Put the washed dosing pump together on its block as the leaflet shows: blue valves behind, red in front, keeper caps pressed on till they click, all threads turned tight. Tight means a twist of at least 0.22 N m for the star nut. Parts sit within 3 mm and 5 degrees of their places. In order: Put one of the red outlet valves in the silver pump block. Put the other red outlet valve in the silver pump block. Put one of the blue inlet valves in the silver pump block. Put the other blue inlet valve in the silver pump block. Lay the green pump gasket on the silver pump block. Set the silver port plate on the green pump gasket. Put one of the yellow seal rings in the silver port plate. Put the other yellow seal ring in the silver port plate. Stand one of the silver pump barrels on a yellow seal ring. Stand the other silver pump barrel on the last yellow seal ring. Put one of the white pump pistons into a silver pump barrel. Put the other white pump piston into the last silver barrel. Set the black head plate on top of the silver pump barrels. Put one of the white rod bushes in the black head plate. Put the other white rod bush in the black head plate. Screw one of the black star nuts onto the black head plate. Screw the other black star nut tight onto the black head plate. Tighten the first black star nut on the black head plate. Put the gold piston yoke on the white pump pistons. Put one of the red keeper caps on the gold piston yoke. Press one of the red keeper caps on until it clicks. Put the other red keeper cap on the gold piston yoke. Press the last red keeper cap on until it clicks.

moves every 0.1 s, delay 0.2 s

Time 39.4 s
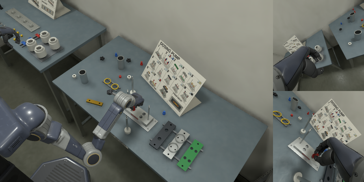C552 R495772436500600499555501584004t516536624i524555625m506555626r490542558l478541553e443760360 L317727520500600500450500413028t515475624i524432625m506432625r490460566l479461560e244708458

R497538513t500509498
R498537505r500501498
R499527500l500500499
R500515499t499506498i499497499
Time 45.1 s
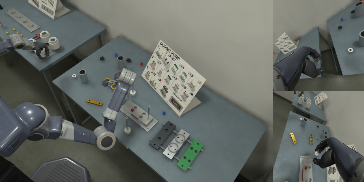C552 R476746450500600500467500594024t515527624i524566625m506566625r490541566l478540559e461741372 L347764532500600500458500409028t515475624i524432625m506432625r490460566l479461560e264722476

R495502500500491500500
R495506500500495500500
R495509499
R497507499
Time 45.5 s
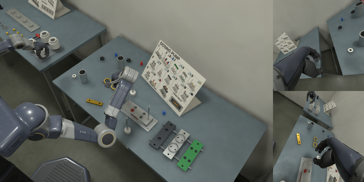C552 R474746450500600500452500588024t515527624i524566625m506566625r490541566l478540559e461740374 L347764532500600500458500409028t515475624i524432625m506432625r490460566l479461560e264722476

hold
R499500499
hold
B500499499
B502495490
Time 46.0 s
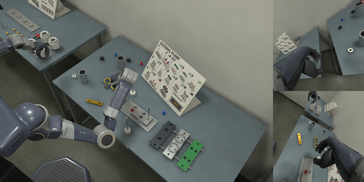C552 R473749450500600500450500587024t515527624i524566625m506566625r490541566l478540559e460741374 L347763532500600500458500409028t515475624i524432625m506432625r490460566l479461560e264722476

B506488473
B511481456
B513475444
B514471439
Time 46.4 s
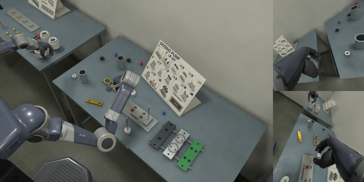C552 R479748443501600500455500589024t515527624i524566625m506566625r490541566l478540559e463741369 L358764532501600500453500412028t515475624i524432625m506432625r490460566l479461560e270722478

B514472440
B512476447
B508483461
B504491479
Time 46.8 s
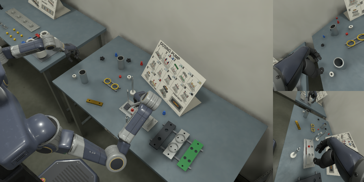C552 R505750416499600500472500596024t515527624i524566625m506566625r490541566l478540559e473741347 L402764524499600500438500422028t515475624i524432625m506432625r490460566l479461560e303722489

B504499492
B510506493
B519513487
B529518480
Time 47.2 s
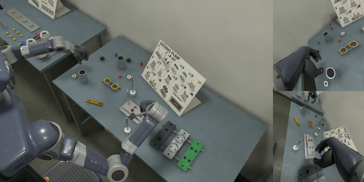C552 R510749406500600501478499597024t515527624i524566625m506566625r490541566l478540559e476742337 L413763521500600500434500425028t515475624i524432625m506432625r490460566l479461560e317722491

B537521474
B544524468
B549528465
B551530463
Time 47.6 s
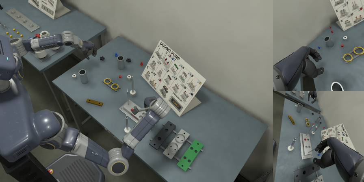C552 R517749412500600500484500599024t515527624i524566625m506566625r490541566l478540559e477741344 L428764533500600500429500430028t515475624i524432625m506432625r490460566l479461560e328722507

B551529463
B550528464
B547527466
B542525469
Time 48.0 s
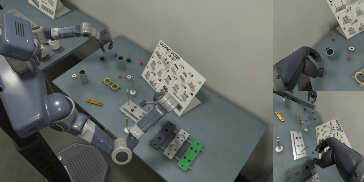C552 R528749420500600500495500600024t515527624i524566625m506566625r490541566l478540559e481741355 L453764549500600500421500438028t515475624i524432625m506432625r490460566l479461560e351722534

B536520474
B527516480
B518511487
B508505494
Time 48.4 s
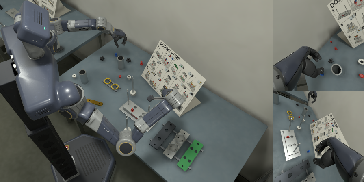C552 R538749424500600500504500600024t515527624i524566625m506566625r490541566l478540559e486742365 L475764560500600500416500445028t515475624i524432625m506432625r490460566l479461560e372722555

hold
hold
hold
hold
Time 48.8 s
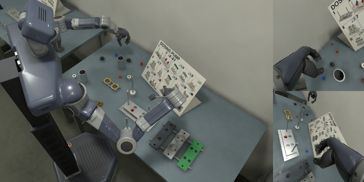C552 R539749424500600500506500600024t515527624i524566625m506566625r490541566l478540559e487742367 L478763561500600500415500447028t515475624i524432625m506432625r490460566l479461560e378722560

hold
hold
hold
hold
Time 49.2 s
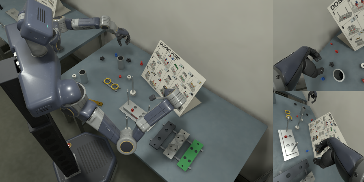C552 R540749425500600500506500600024t515527624i524566625m506566625r490541566l478540559e487741367 L479764561500600500415500447028t515475624i524432625m506432625r490460566l479461560e378722560

R498499498
Rt500498500i500503500m500502500
L504504499
L509509498500499500500
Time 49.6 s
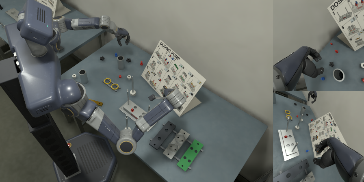C552 R539749424500600500506500600024t515527624i524566625m506566625r490541566l478540559e487742367 L478763561500600500415500447028t515475624i524432625m506432625r490460566l479461560e378722560

L515515497
L522522496500498500500
L528528494500497500500
L532530494500497499500e534511493
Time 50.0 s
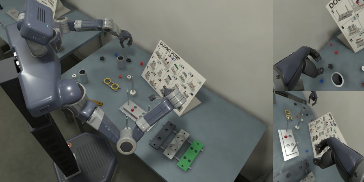C552 R539749424500600500506500600028t515525624i524569625m506568625r490541566l478540559e487742367 L484769560500600500416500446028t515475624i524432625m506432625r490460566l479461560e382724559

L533532494501497499500e535510491
L533532494501497499500e536510489
L530529494500497499500
L526526495
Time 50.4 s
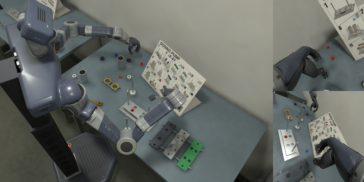C552 R539749424500600500506500600028t515525624i524569625m506568625r490541566l478540559e487741367 L498783558499600500419499442028t515475624i524432625m506432625r490460566l479461560e396729556

R499499500 L519519497501498499500
L512512498
L506505499
hold
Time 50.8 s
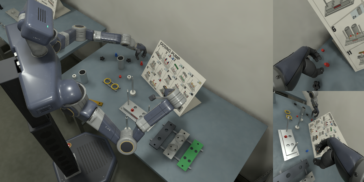C552 R540749424500600500506500600028t515525624i524569625m506568625r490541566l478540559e487742367 L508793556500600500420500439028t515475624i524432625m506432625r490460566l479461560e408733551

L499499500500500500500
hold
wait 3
L499505501
L499511501
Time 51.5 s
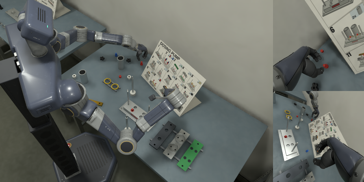C552 R540749424500600500506500600028t515525624i524569625m506568625r490541566l478540559e487742367 L510794556500600500420500439028t515475624i524432625m506432625r490460566l479461560e410733550

L499517500
L499519500499500500500
L499517500e504504496
L499511500e504501497
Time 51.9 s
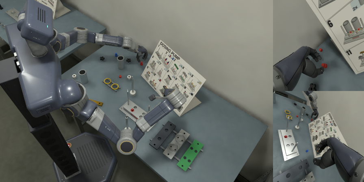C552 R539749424500600500506500600028t515525624i524569625m506568625r490541566l478540559e487742367 L510799556500600500420500439028t515475624i524432625m506432625r490460566l479461560e410735549

L499505500
hold
L498500499
hold
